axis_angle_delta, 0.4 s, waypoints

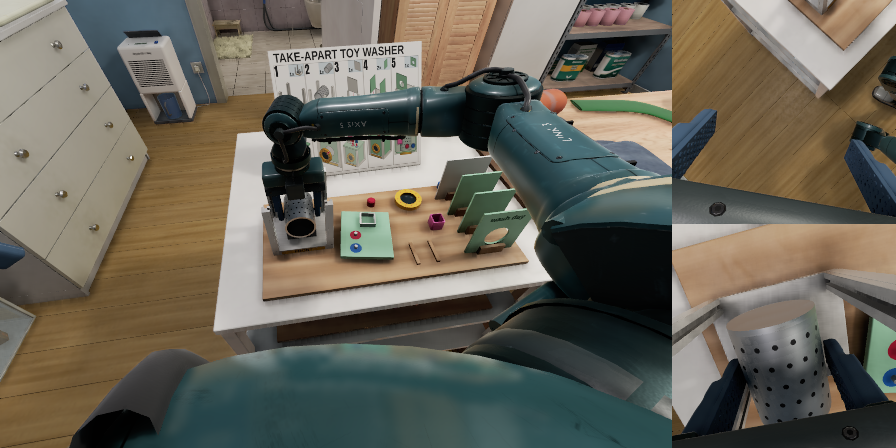R 503 -172 81, 0 0 -100, -34 -94 0, 66. L 412 154 339, 26 -25 -93, -96 -19 -22, 110. Base. Head -29 49. Camera 98 -38 523, 58 -32 -75, -48 -88 0

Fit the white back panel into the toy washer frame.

right position: 0.0 0.0 0.5; gripper: 7.8
base: 0.0 0.0 0.0
